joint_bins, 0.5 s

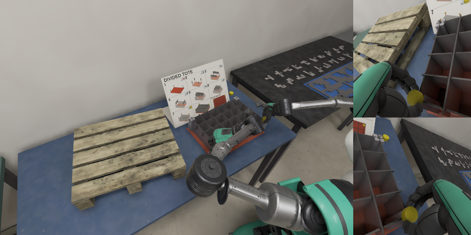R joints 111 22 -97 100 -121 97 -72, 556 -30 110, 4 -1 -100, 86 -51 4, 21, tips 14 28 124, 23 64 125, 5 64 125, -10 43 56, -22 42 51. L joints 134 63 -121 130 65 -100 122, 463 285 113, 2 3 -100, -51 -86 -4, 22, tips 15 -27 124, 23 -63 125, 6 -64 125, -10 -43 56, -22 -42 51. Torso joints 165. Base. Camera -6 607 858, 67 -17 -72, -25 -97 -1

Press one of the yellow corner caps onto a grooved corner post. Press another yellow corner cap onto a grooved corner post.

130 129 130 129 130 130 127 16 129 128 128 128 129 128 128 128 128 128 128 128 128 128 128 128 128 128 128 128 128 128 18 128 128 128 128 128 128 128 128 128 128 128 128 128 128 128 128 128 128 128
